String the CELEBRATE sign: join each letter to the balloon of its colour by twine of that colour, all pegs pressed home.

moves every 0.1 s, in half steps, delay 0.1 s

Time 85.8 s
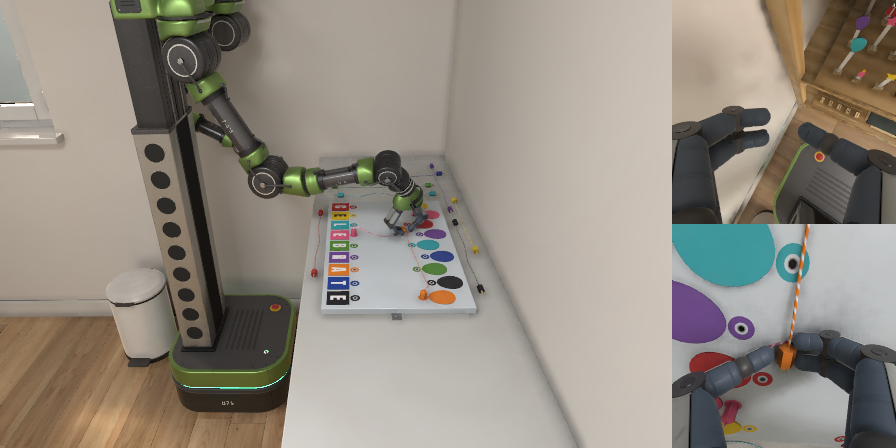C529 R548685565497600505405499468015t500483629i512516630m488515631e449640573 L443709699547578541537525411025t500522629i512480630m488479630e337617705

R496502500i500495500m500495500
Ri500495500m500498500
Rt500499501i500495500m500500499
Rt500499500i500495499m500501499
Ri500494500
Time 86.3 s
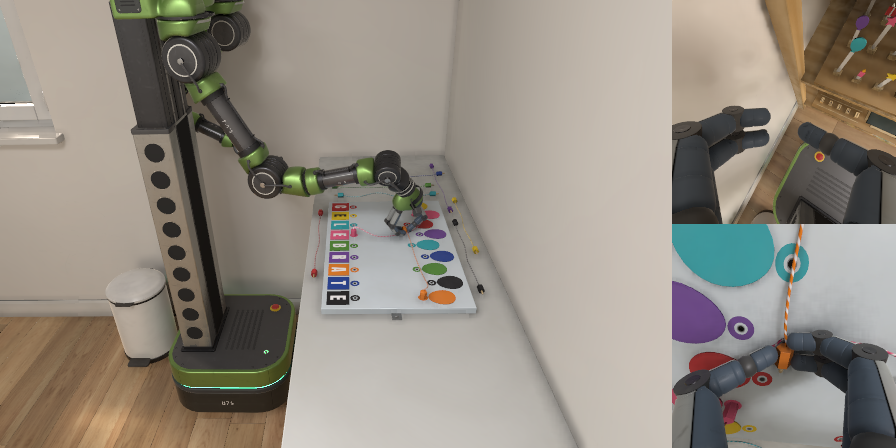C529 R547685565497600505405499468009t500485629i512510631m488513630e448640573 L443709699547578541537525411025t500522629i512480630m488479630e337617705

Ri500494500
hold
Ri500494499
Ri500494499
Rt500501500i500498499m500499500
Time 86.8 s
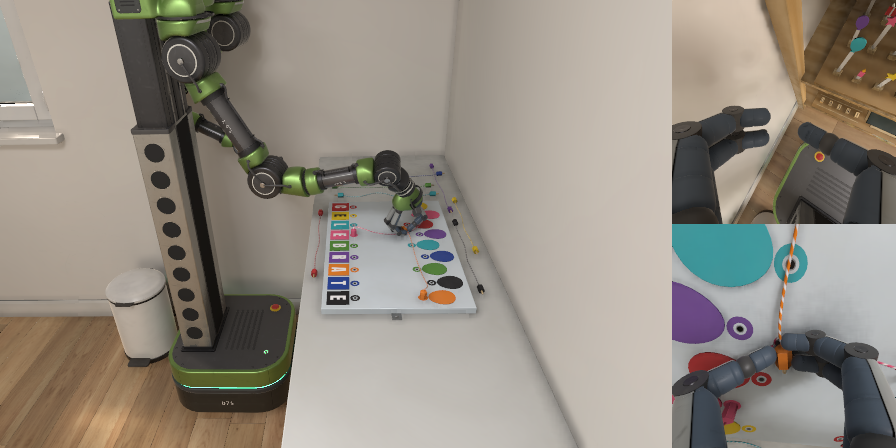C529 R547685565497600505405499468008t500485629i512505631m488514630e448641573 L443709699547578541537525411025t500522629i512480630m488479630e337617705

Rt500504498i500498498m500497499
R498500500i500498498
R498492500
R498484500t500503499
R497476494496496496500
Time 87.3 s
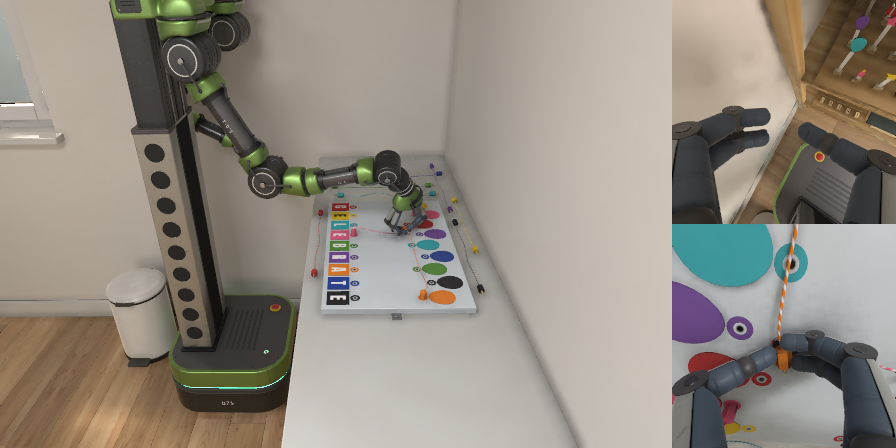C529 R547684565497600505405499468006t500486628i512505631m488513630e449641573 L443709699547578541537525411025t500522629i512480630m488479630e337617705

R497472488493492491500m500499500
R494464479487486485500
R492456471484482480500
R487450461480478476500
R484448450476474472500
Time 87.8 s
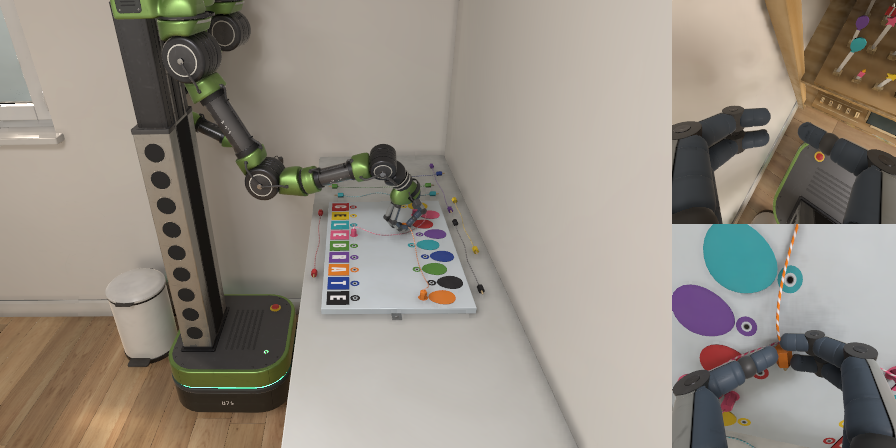C529 R547677560507600497409505459006t500486628i512505631m488513630e445642573 L443709699547578541537525411025t500522629i512480630m488479630e337617705

R477452444474472472500
R471458441473472469500
R463466437470472471500
R460472434471472469500
R456478432468472471500
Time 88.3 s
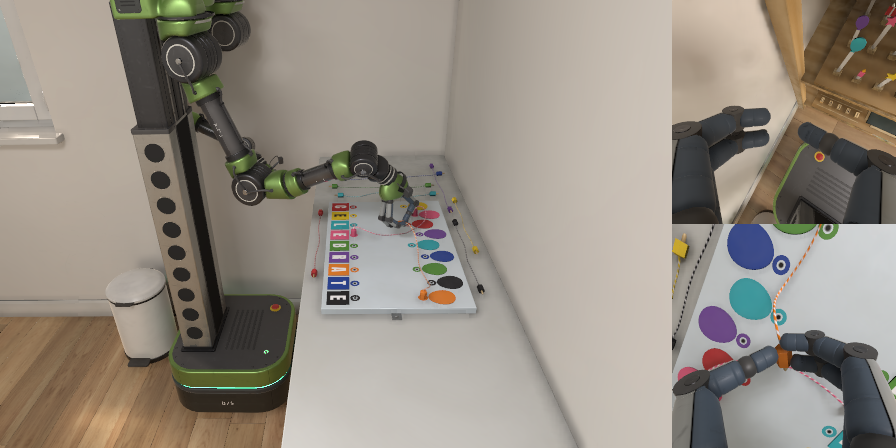C529 R542670548528594482420513441006t500486628i512505631m488513630e434646573 L443709699547578541537525411025t500522629i512480630m488479630e337617705

R452482430468472471500
R450486429468474471500
R448488429469474469500
R446492429467474469500
R444492431466474471500
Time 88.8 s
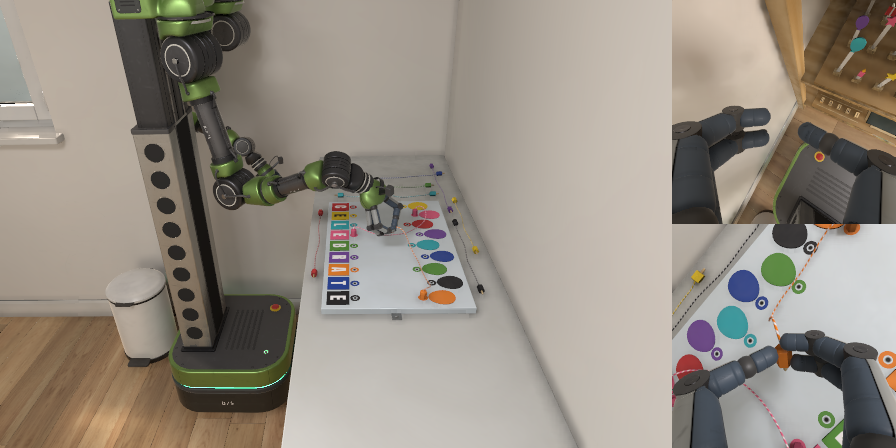C529 R533667534550581471435513425006t500486628i512505631m488513630e420650574 L443709699547578541537525411025t500522629i512480630m488479630e337617705

R442494433466476471500
R439496436466478471500
R437502442467478469500
R434506448465478469500
R434514456464478471500
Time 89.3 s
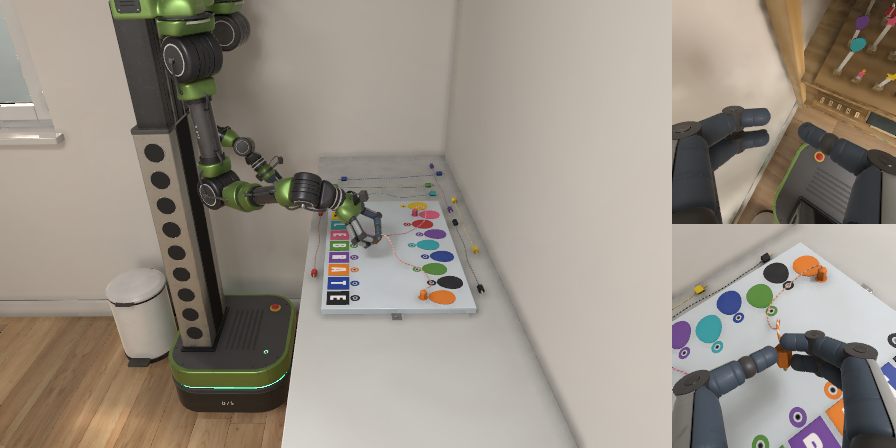C529 R522666522570562465450507414006t500486628i512505631m488513630e409651579 L443709699547578541537525411025t500522629i512480630m488479630e337617705

R437524466464478471500
R446534479466480473500
R457542488470482475500
R468544495476484480500
R478540498481488484500
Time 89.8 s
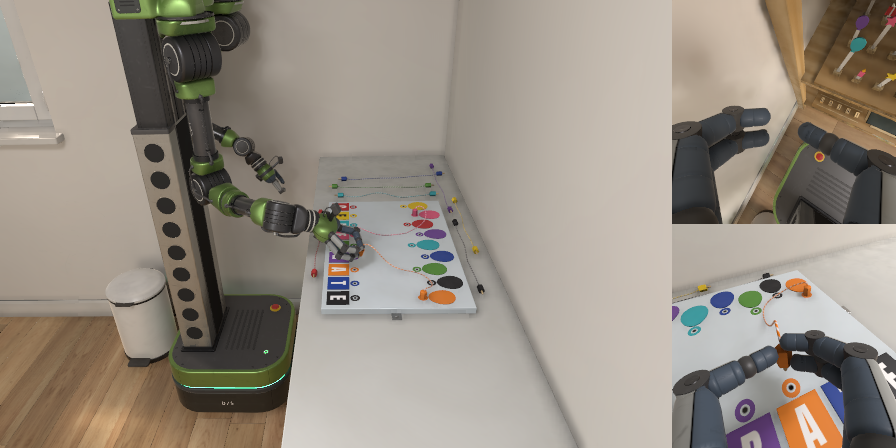C529 R512672517584540464463495407006t500486628i512505631m488513630e402651586 L443709699547578541537525411025t500522629i512480630m488479630e337617705

R488528501
hold
R498504502496498498500
hold
R500500500
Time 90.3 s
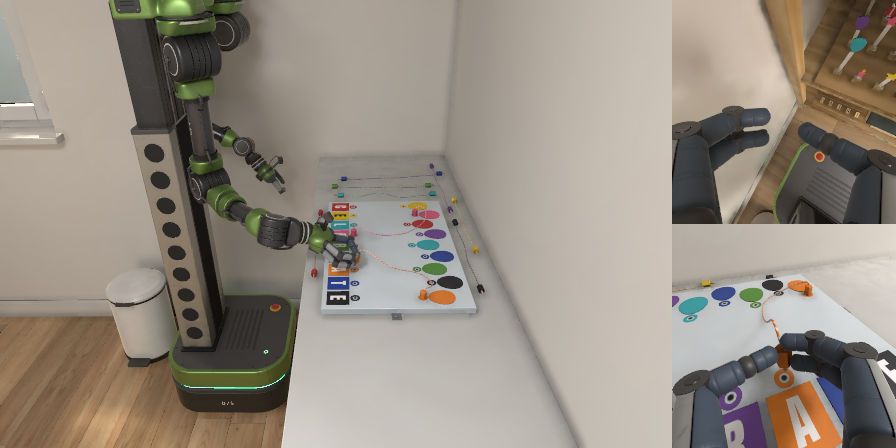C529 R510675517587534465466492406006t500486628i512505631m488513630e401651587 L443709699547578541537525411025t500522629i512480630m488479630e337617705

R500500500500500500500
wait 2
R494506503506502499500
R490514505510504497500
R492518505
R498516502506502497500
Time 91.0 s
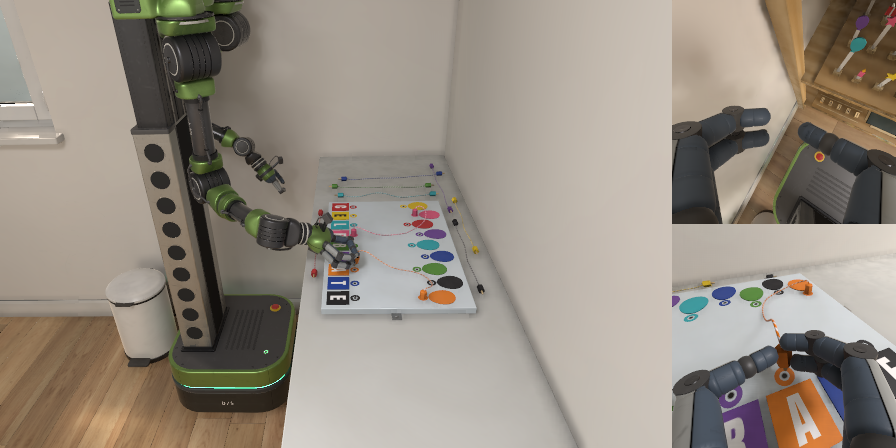C529 R510676517587535465465494407006t500486628i512505631m488513630e401651587 L443709699547578541537525411025t500522629i512480630m488479630e337617705

R504514498
R506512499
R504510498
R502506500
R496506502
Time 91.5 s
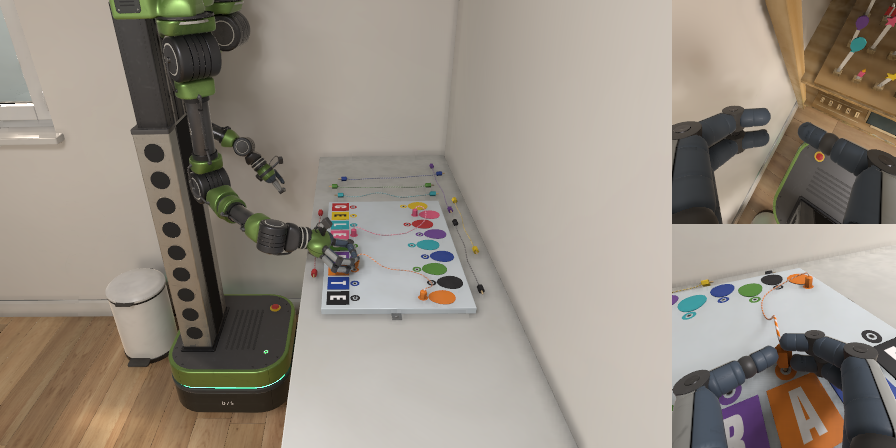C529 R510679517587534465464497407006t500486628i512505631m488513630e401651587 L443709699547578541537525411025t500522629i512480630m488479630e337617705

R492506503
R488508505
R488510505
R490512505i500497498m500498499
R492512503t500503499
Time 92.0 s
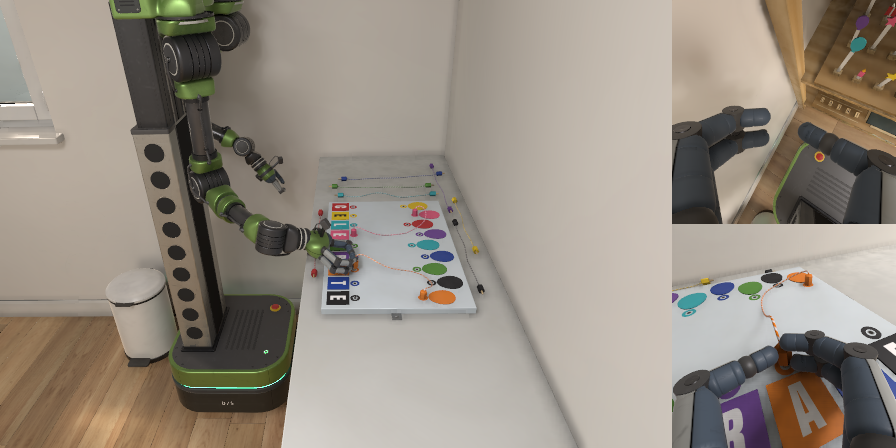C529 R509680518587534465464497407006t500486628i512505631m488513631e400651588 L442709700547578541537525411025t500522629i512480630m488479630e337617705

R494514503m500498499
Ri500497499
hold
hold
R500506502t500501500i500499500m500500499
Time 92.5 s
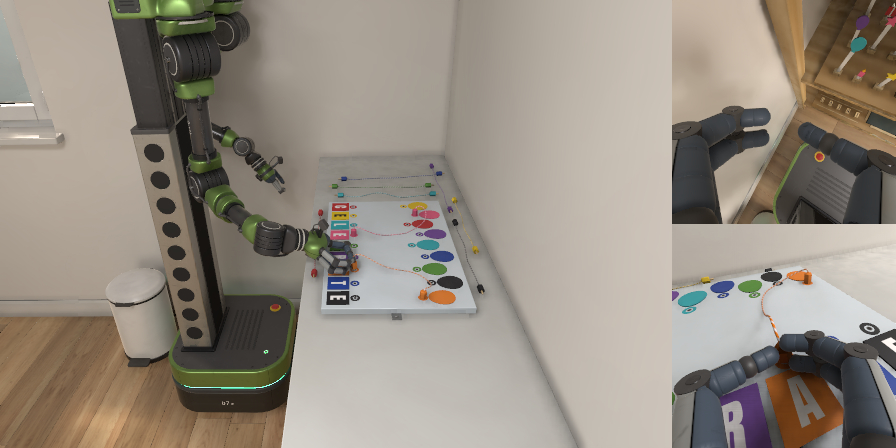C529 R508680518587534465464497407004t500487628i512505630m488511630e400651588 L442709700547578541537524411025t500522629i512480630m488479630e337617705

R500500500t500497500i500506500m500504500
R500496500500500500500t500493501i500513501m500508501
R500490502500500502500t500492501i500515500m500509501
R504472504501498510500i500514501
R509456511502498520500i500507500
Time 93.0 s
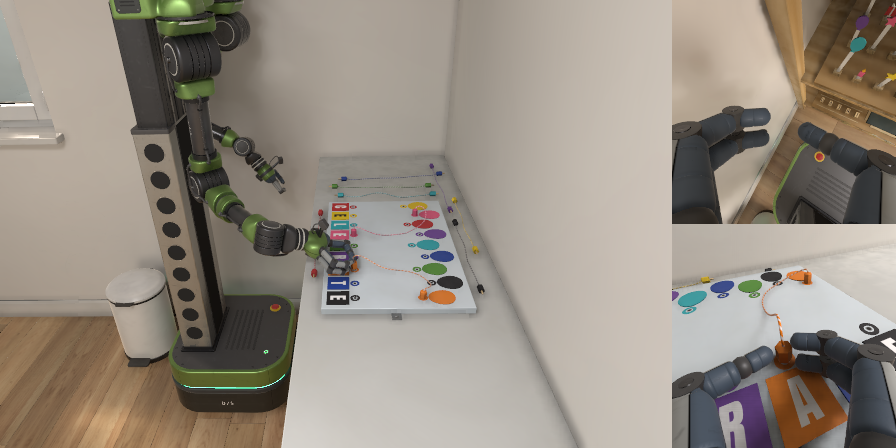C529 R508679518587535465464497407022t500480629i512518630m488519630e400651589 L443709699547578541537525411025t500522629i512480630m488479630e337617705

R520456520504498526500i500502500
R530468527505498531500
R528492523504498522500
R519510514
R508526505
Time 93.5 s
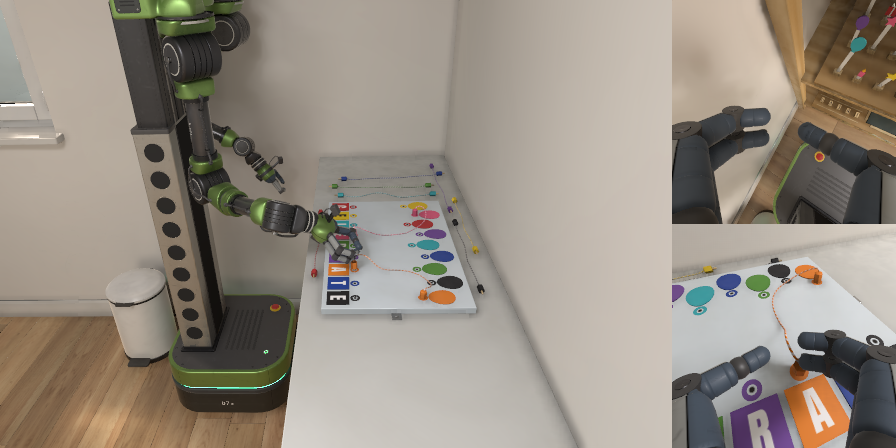C529 R512674522581549468466493406025t500479630i512521631m488521630e402651586 L443709699547578541537525411025t500522629i512480630m488479630e337617705

R502534498
R502534496
R505530492m500501503
R501530492m500502504
R499528492m500502505
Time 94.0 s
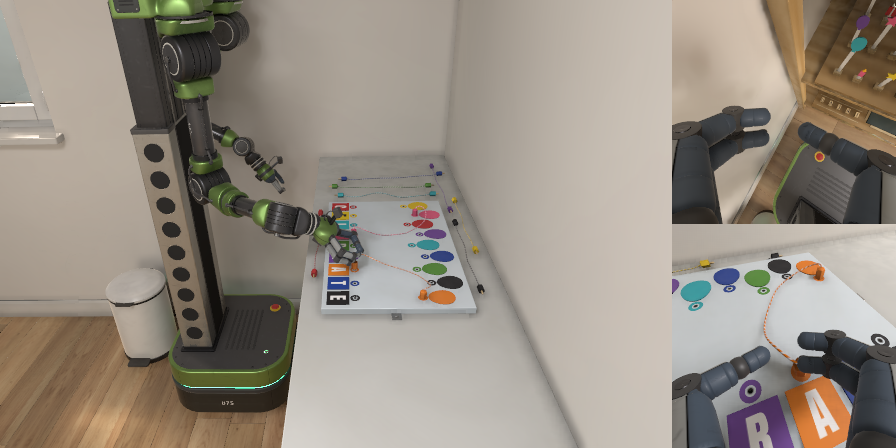C529 R512676521581549467466492406024t500479630i512521631m488518627e402651585 L442709700547578541537524411025t500522629i512480630m488479630e337617705

R494526497m500503506
R493524505m500505507
R499518508
R503518508m500506506
R504520502m500506506
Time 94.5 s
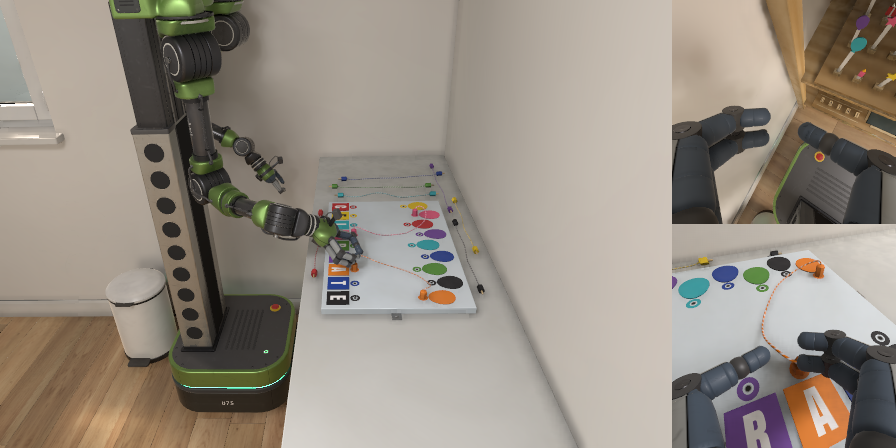C529 R512677522580549467466492406024t500479630i512521631m488519629e402651585 L442709700547578541537524411025t500522629i512480630m488479630e337617705

R504520498
hold
hold
hold
R502508498502500500500
R498498502
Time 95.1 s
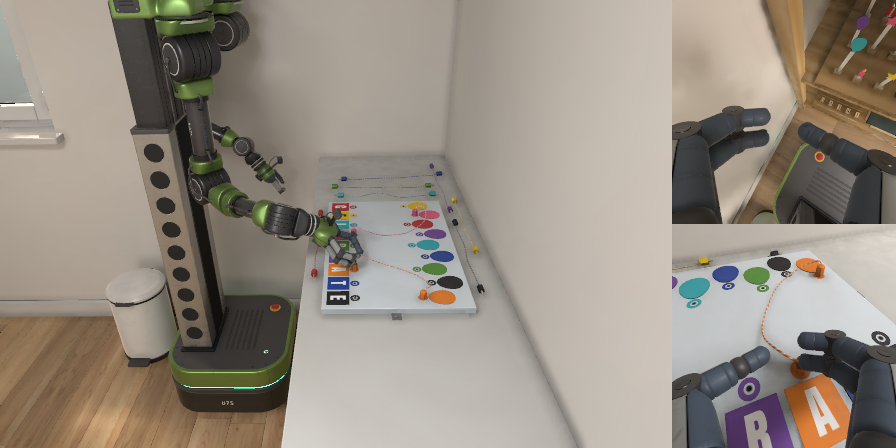C529 R512677522580550467466492406025t500479630i512521631m488520630e402651585 L442709700547578541537524411025t500522629i512480630m488479630e337617705

R492490503m500505505
R483484507
R471470511500500498500
R462458521500500500500m500501500
R464442543501496508500m500497497
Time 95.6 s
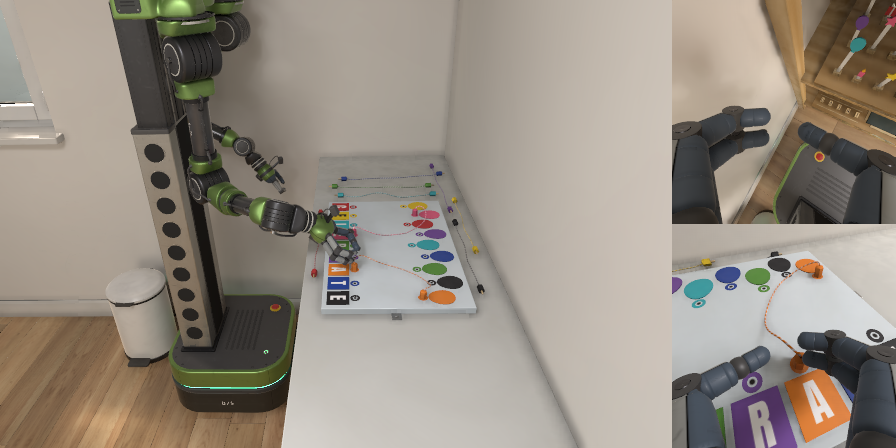C529 R509674523580550467466493406027t500479630i512521631m488525635e400651587 L443709699547578541537525411025t500522629i512480630m488479630e337617705

R472434568504492518500m500496496
R481432597508488529500
R486440619509484535500m500498498
R490456634511484539500
R493470644511482539500
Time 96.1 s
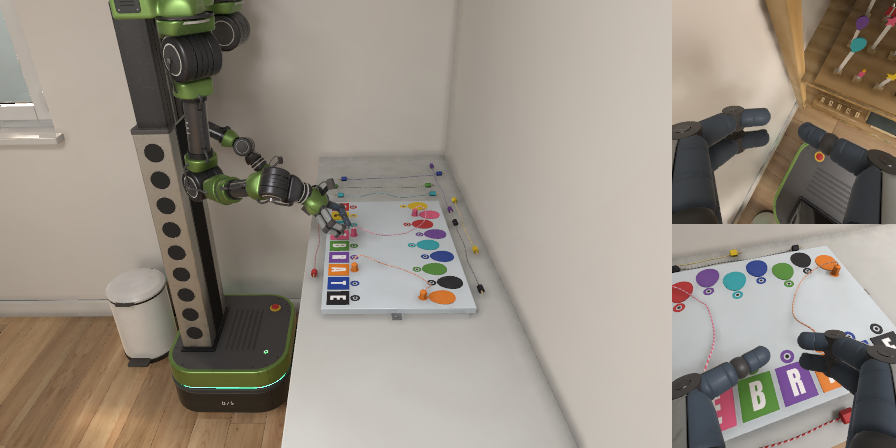C529 R504663539574562474474492404025t500479630i512521631m488521631e396651590 L443709699547578541537525411025t500522629i512480630m488479630e337617705

R497484648511482539500
R499490650511482537500
R501498651511484537500
R501502651509484537500
R501504651509484537500
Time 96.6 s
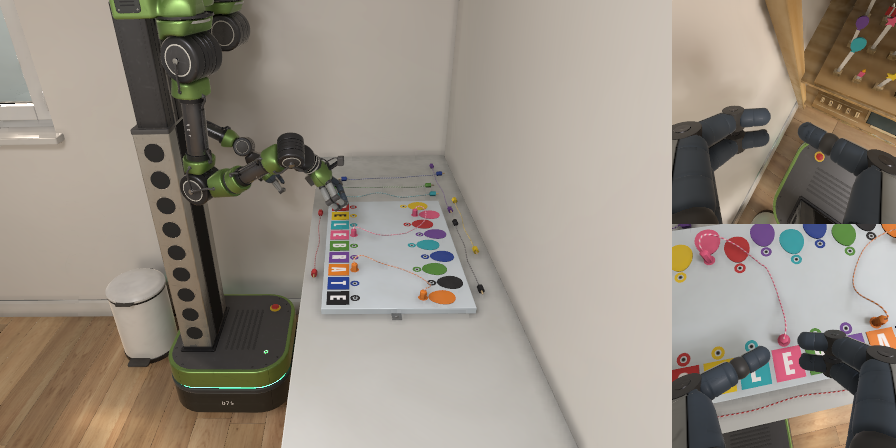C529 R503660571555582487487493401025t500479630i512521631m488521631e397651585 L443709699547578541537525411025t500522629i512480630m488479630e337617705

R501506651509484535500
R501510653509484537500
R501514653507484537500
R501518651507484539500
R501524651504482541500
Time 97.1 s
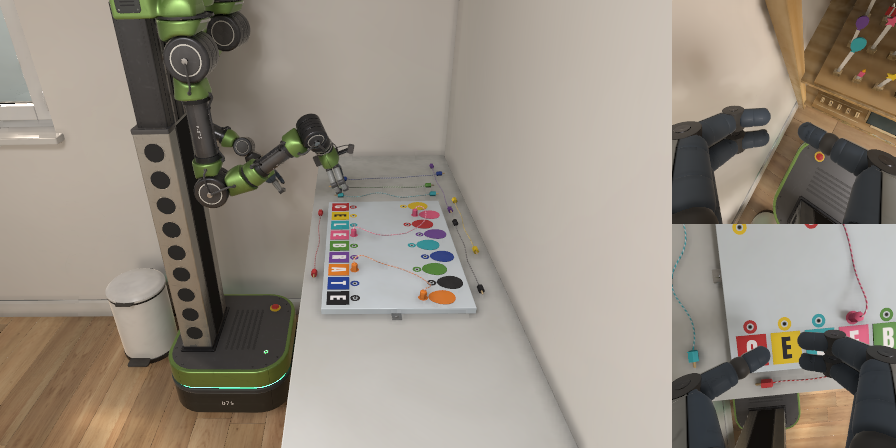C529 R503663600534594495499495400025t500479630i512521631m488521631e409651582 L443709699547578541537525411025t500522629i512480630m488479630e337617705

R501534649504482543500
R499544644502482544500
R501550631502484542500
R500550614500486540500
R500544592499488532500
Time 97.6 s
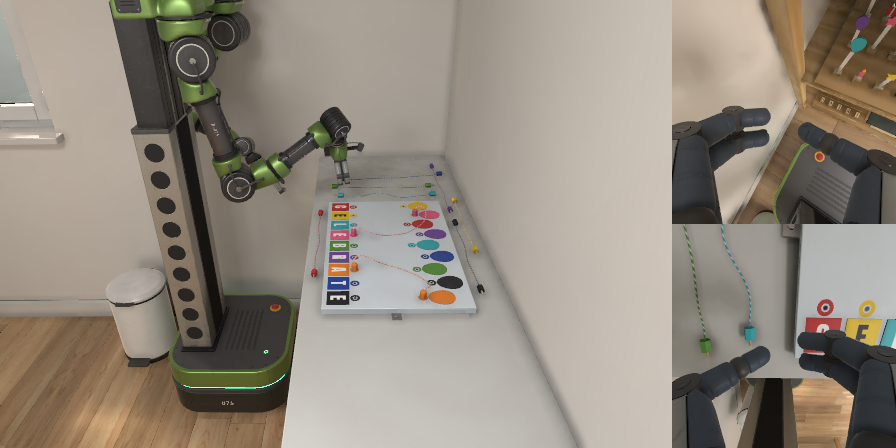C529 R503671628506600498511498401025t500479630i512521631m488521631e425649588 L443709700547578541537525411025t500522629i512480630m488479630e337617705

R498536570500490526500
R496522544
R496512522
R497504508
hold
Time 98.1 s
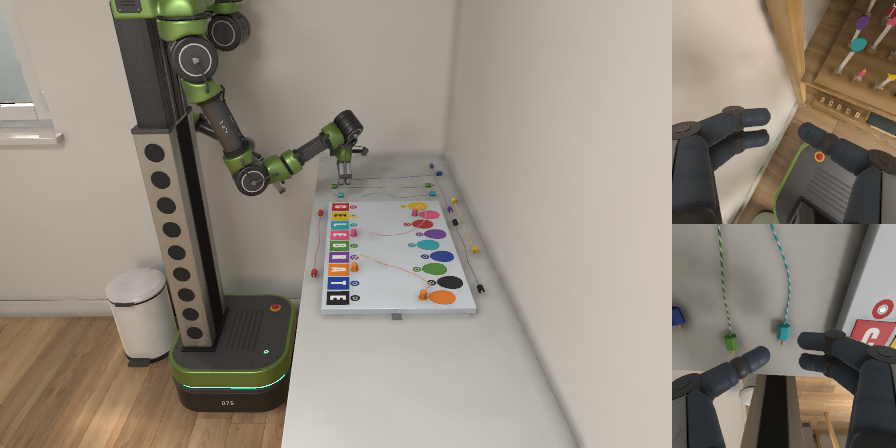C529 R502676637495600498515499401025t500479630i512521631m488521631e431647592 L443709700547578541537525411025t500522629i512480630m488479630e337617705

R500500500500500500500
hold
hold
R498524498500494500500
R496546498500488500500
R494564497500488500500
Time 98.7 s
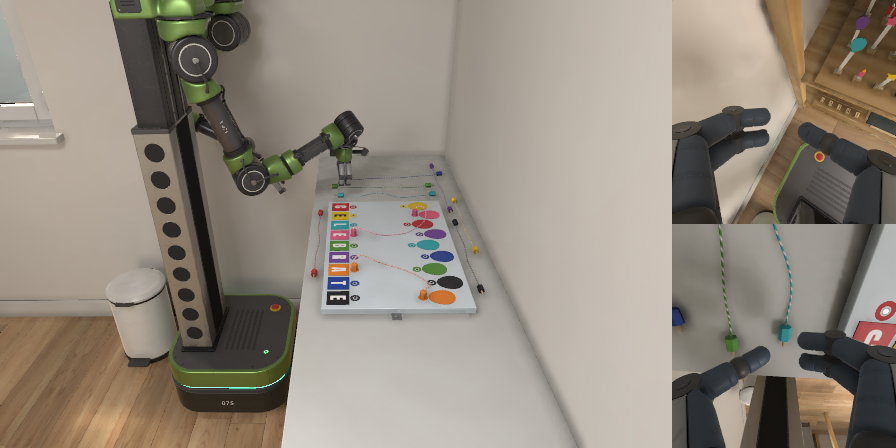C529 R502677637495600498517499401025t500479630i512521631m488521631e431647592 L443709700547578541537525411025t500522629i512480630m488479630e337617705

R496566498
R498554498
R498540498
R500526498
R498516500
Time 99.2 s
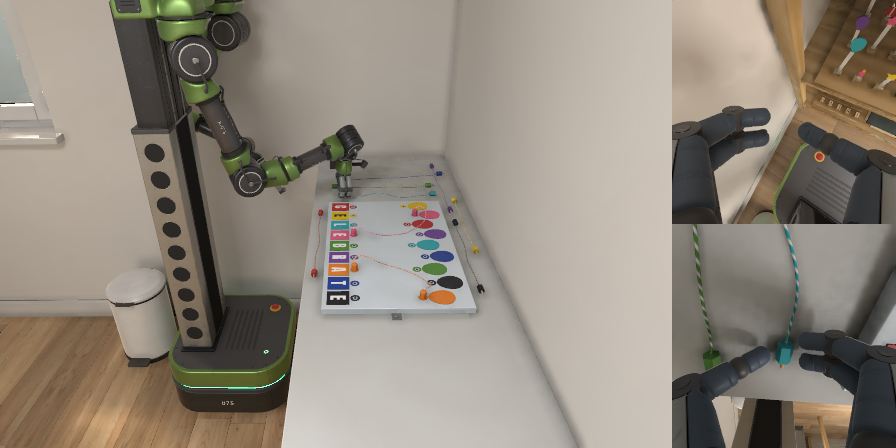C529 R502689637495600498521499402025t500479630i512521631m488521631e429648591 L443709700547578541537525411025t500522629i512480630m488479630e337617705

hold
R498504500
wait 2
Rt500504500i500495500m500495500
hold
Rt500504500i500495500m500495500
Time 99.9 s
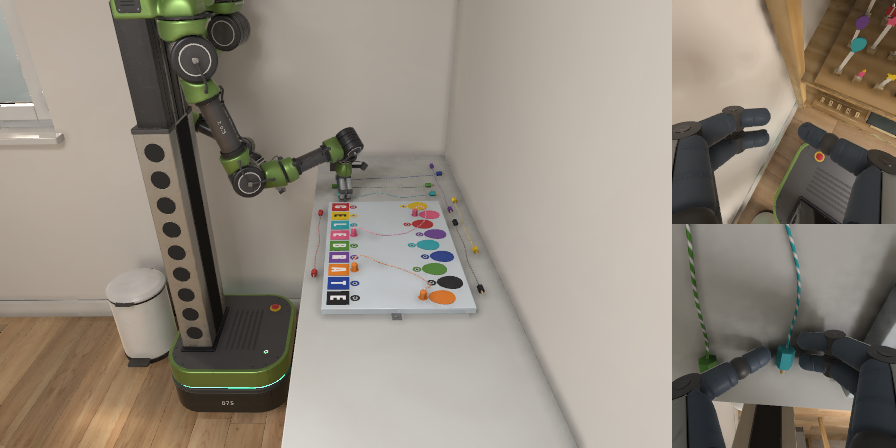C529 R502690637495600498521499402021t500481629i512519631m488519631e429648591 L443709700547578541537525411025t500522629i512480630m488479630e337617705

Rt500504501i500495500m500495500
Rt500504501i500495500m500495500
Rt500504501i500495500m500495500
Rt500500501i500495500m500499500
Rt500499500i500495500
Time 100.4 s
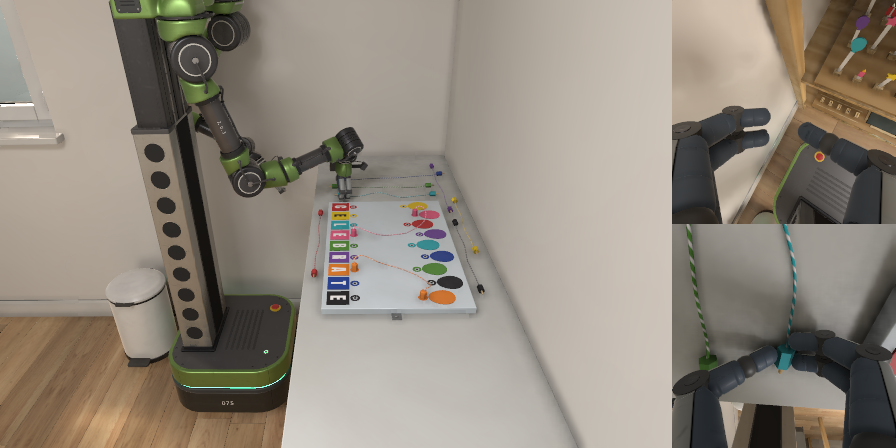C529 R502690637495600498521499402010t500485630i512512631m488513631e429648591 L443709700547578541537524411025t500522629i512480630m488479630e337617705

Ri500494500
Ri500494499
Ri500494499
Ri500494499
Ri500494499
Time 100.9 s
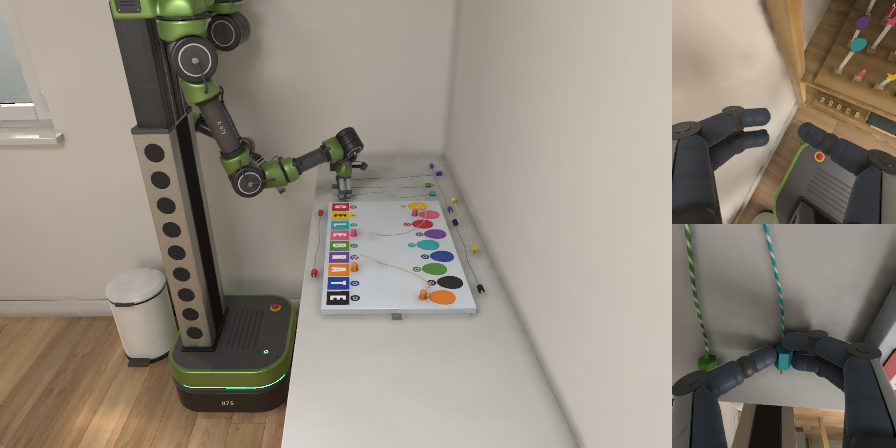C529 R502690637495600498521499402009t500484629i512507632m488513631e429648591 L443709700547578541537525411025t500522629i512480630m488479630e337617705

Ri500498499m500499499
Rt500503499i500498498m500497499
Rt500504498i500497497m500496498
R500496500
R500488500
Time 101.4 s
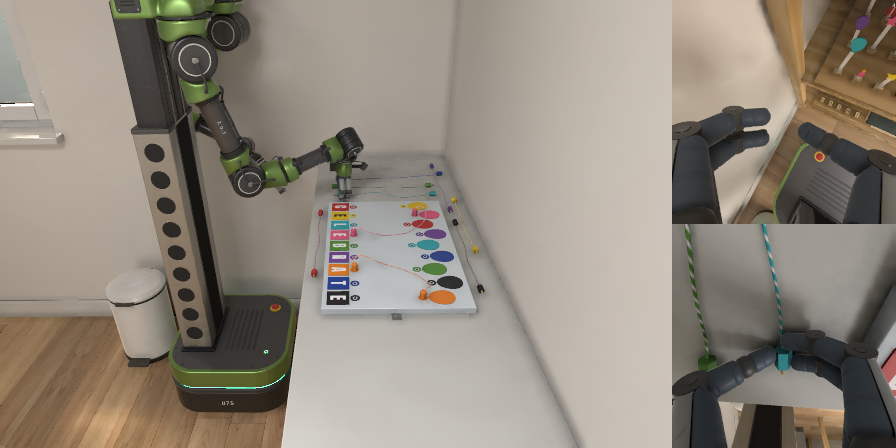C529 R502690637495600498521499402007t500485629i512505631m488513631e429648591 L443709700547578541537525411025t500522629i512480630m488479630e337617705

R500478498500500496500
R503470494501502492500
R505460488501504484500
R508448481502506474500t500501500i500498499m500499500
R511436471503508466500
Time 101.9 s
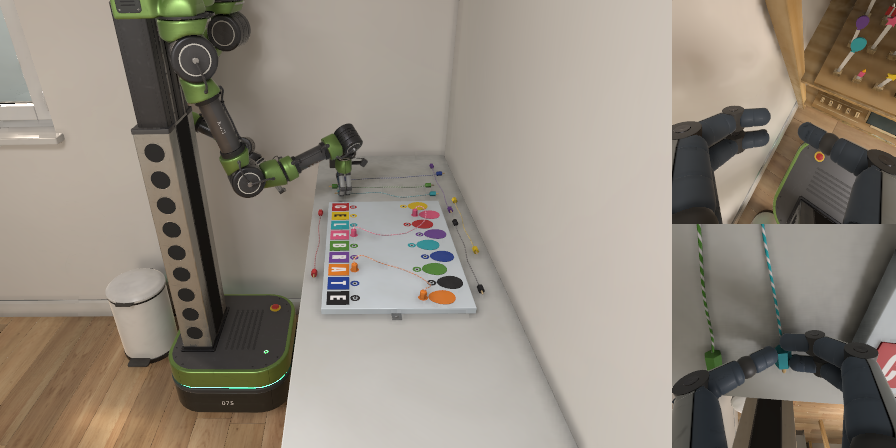C529 R502685636500600498520498402006t500486628i512505631m488512630e427649590 L443709700547578541537525411025t500522629i512480630m488479630e337617705

R513428461502510460500
R520428452502512456500
R527434442502514454500
R532444433500514452500
R535452423500514452500
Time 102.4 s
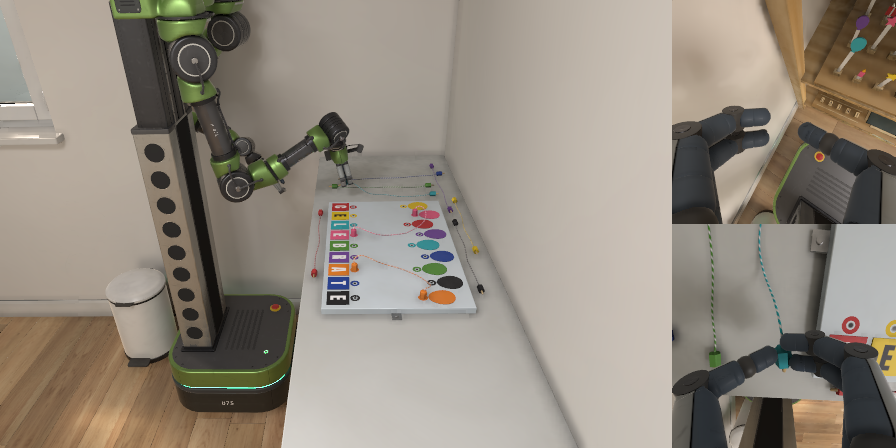C529 R507672628527596499512496401006t500485629i512505631m488512630e417651586 L443709700547578541537525411025t500522629i512480630m488479630e337617705

R537460417498514452500
R536466413498514454500
R534472411498516454500
R530480410496516453500
R526488408496516453500
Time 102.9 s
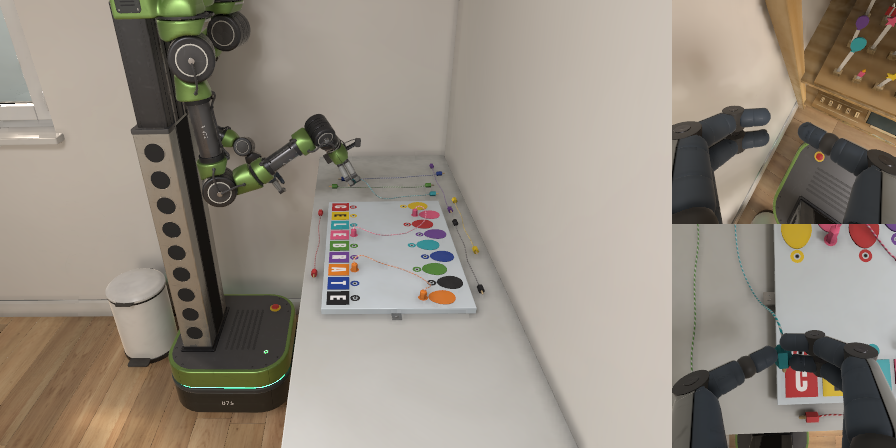C529 R515664612555583495500493400006t500485629i512505631m488512630e405652582 L443709699547578541537525411025t500522629i512480630m488479630e337617705

R520496407496518453500t500502499i500497498m500498499
R512504409494518453500t500503499
R502516408494520453500
R492528413492520453500i500496498m500497499
R483538418492520455500t500503499
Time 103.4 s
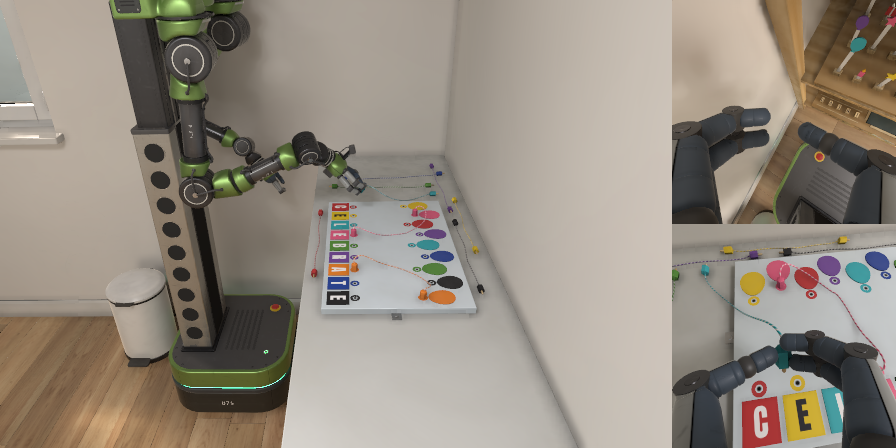C529 R519664594577562485486493401005t500486629i512505631m488512631e388650582 L443709699547578541537525411025t500522629i512480630m488479630e337617705

R476544428492522457500
R473548437491522463500
R473548447491522469500
R474544456492520477500t500502499i500497498
R479534468493516485500t500501500i500498499m500498499
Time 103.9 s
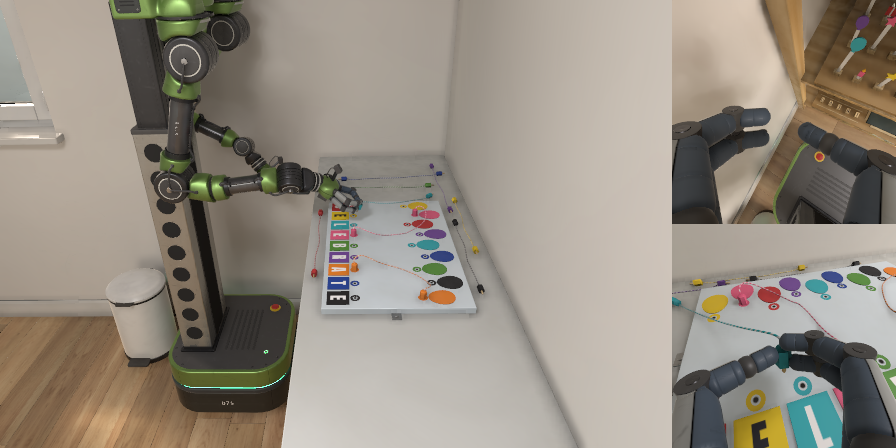C529 R515671581587541472473493404005t500486629i512505631m488512631e376647583 L442709699547578541537525411025t500522629i512480630m488479630e337617705

R486520481
hold
hold
hold
hold
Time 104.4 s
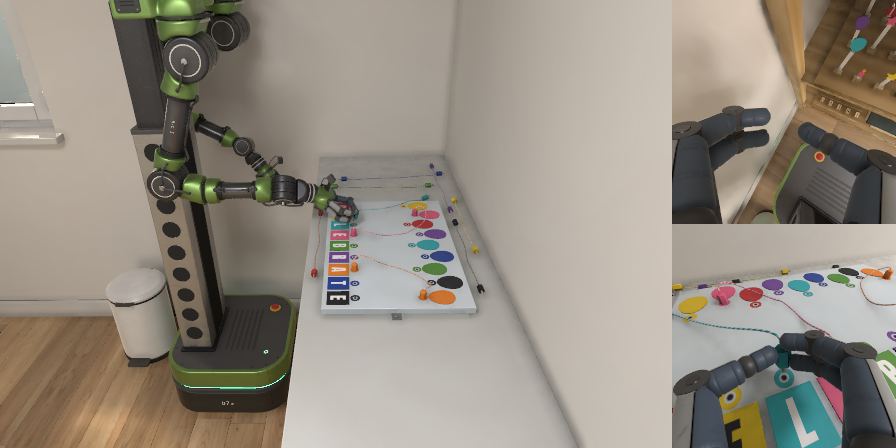C529 R512675577587535465466492406005t500486629i512505631m488512631e372646583 L442709699547578541537525411025t500522629i512480630m488479630e337617705

hold
R502500500500500498500
R504500500
hold
hold
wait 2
